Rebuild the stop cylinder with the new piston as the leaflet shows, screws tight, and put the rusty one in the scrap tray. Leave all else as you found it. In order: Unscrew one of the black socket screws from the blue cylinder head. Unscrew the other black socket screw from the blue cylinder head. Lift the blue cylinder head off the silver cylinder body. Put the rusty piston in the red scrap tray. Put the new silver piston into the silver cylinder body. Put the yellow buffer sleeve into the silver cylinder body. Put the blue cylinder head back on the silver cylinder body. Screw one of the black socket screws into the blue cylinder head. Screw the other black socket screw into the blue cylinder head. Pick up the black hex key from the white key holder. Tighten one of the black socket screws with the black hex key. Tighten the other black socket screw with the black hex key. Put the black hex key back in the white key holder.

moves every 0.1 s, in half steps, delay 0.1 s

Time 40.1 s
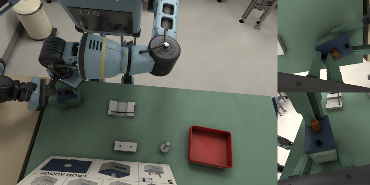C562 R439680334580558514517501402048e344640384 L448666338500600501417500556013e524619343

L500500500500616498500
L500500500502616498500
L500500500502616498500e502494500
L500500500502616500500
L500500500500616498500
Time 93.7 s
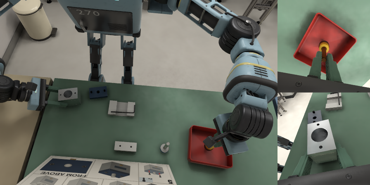C562 R439680334580558514517500401048e344640384 L573664289500600500483500598011e588616364

L500516500500500500521
L500508500
hold
hold
hold
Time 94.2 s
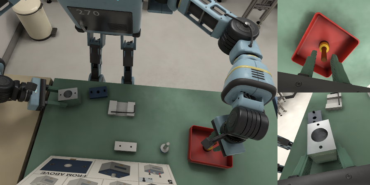C562 R439680334580558514517501401048e344640384 L573666289500600500483500599032e588617364

hold
L498480500
L492460502498494500500
L468452507492468502500
L441454514486442501500
L427470517482428505500e517490517
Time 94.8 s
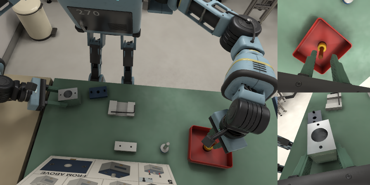C562 R439680334580558514517501401048e344640384 L568658290500600496467504594032e589615365

L423488519480426507500e515496515
L423496519480426509500e512502512
L421496517479424513500e506502506
L421496517479426517500
L425502513481426519500
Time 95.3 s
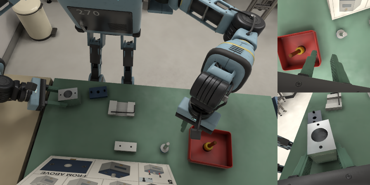C562 R439680334581558514517501401048e344640384 L547655295501598478413512548032e592614368

L436508504481428521500
L458518492485446517500
L487524481490466512500
L499518484494482508500
L500508494
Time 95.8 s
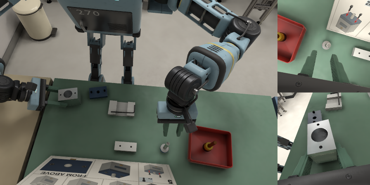C562 R439680334581558514517501401048e344640384 L535659294501594466400501498032e590617366

hold
hold
L496512492
L493524482
L489530478
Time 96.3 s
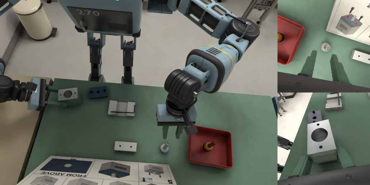C562 R439680334581558514517500401048e344640384 L534661293501594466400500497032e589618365

L491530478e483504485
L493526484502502498500
L498522488
L500522492500500500500
L500518494
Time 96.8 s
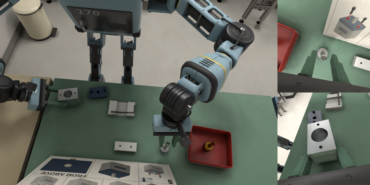C562 R439680334580558514517501401048e344640384 L533668288501594467400501498032e585620362

hold
hold
L500500500500500500468
hold
hold
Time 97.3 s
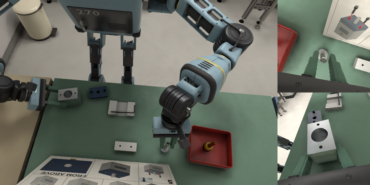C562 R439680334581558514517501401048e344640384 L533670287501594466400500498017e585622362

hold
hold
hold
L500480500
L500458500
L496428502
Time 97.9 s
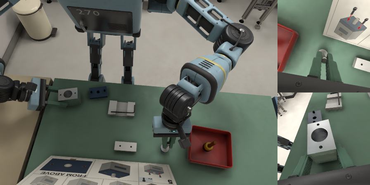C562 R439680334580558514517501401048e344640384 L533667287501594466400500498011e585621362

L488414508500502500500
L461418521500510500500e486462489
L433436533502516500500e477466483
L412464545502520500500e473480481
L402486548502524500500e469490479
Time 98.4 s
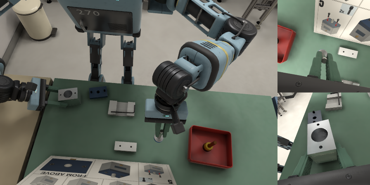C562 R439680334581558514517501401048e344640384 L522648293498594467400501507011e582613360

L400498550502524500500e461494474
L400498552502524500500e457494474
L398496552502524500500e449494472
L398496552502524500500e445494472
L398498552500524500500e445496474
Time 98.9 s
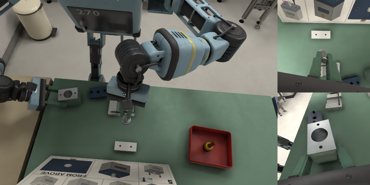C562 R439680334581558514517501401048e344640384 L494647308491595470404501530011e571610353

L400498552500526502500e439494476
L398498552500526502500e435492477
L400496550500524500500
L400498552500524500500
L400498552498524502500
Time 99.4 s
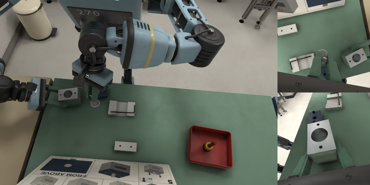C562 R439680334581558514517501401048e344640384 L467646322484595473414501551011e553609346

L402498550498524502500
L406498548498522502500
L426502539498518502500e440496498
L449510528498514502500e460496500
L473520515
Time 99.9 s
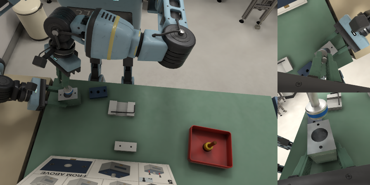C562 R439680334581558514517501401048e344640384 L443647335478594475426501567011e532608343

L492524504
L500518500
hold
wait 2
L500502500
L500506500
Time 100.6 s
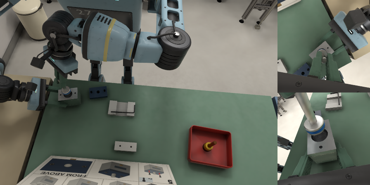C562 R439680334581558514517501401048e344640384 L441650336477594475427501569011e529610343

L502510500
L502510500
L500512500
L500512502
L500510502
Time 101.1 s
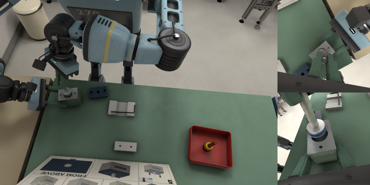C562 R439680334581558514517501401048e344640384 L441653336477594475427501568011e530611343

L500510500
L500512500
L500510500
L500500500
hold
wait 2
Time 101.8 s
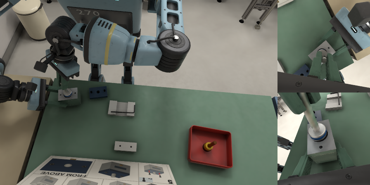C562 R439680334581558514517501401048e344640384 L441655336477594475427501568011e530612343

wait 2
L500492500
L500484500
L500480500
L500484500
hold
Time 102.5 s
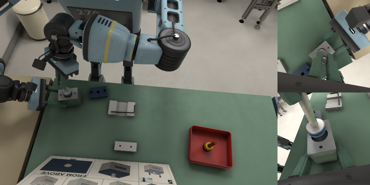C562 R439680334581558514517501401048e344640384 L441652336477594475427501569011e530611343

L500496500
hold
hold
L500500500
L500504500500500502500
L500510500
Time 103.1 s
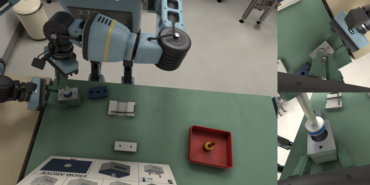C562 R439680334581558514517501401048e344640384 L441651336477594475427501569011e529611343

L500512500
L500512502
L500510502
L500510500
L500510500
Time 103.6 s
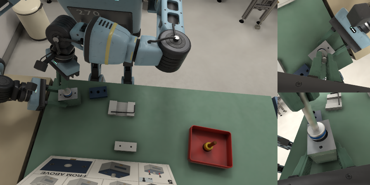C562 R439680334581558514517501401048e344640384 L441654336476594475427500569011e530613343

L502510500
L500500500
hold
hold
hold
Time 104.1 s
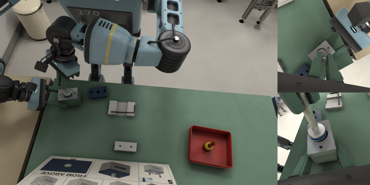C562 R439680334581558514517501401048e344640384 L441655336476594475427500569011e530613343

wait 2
L500498500
L502492500
L500484500
L500482500
L500484500
L500490500
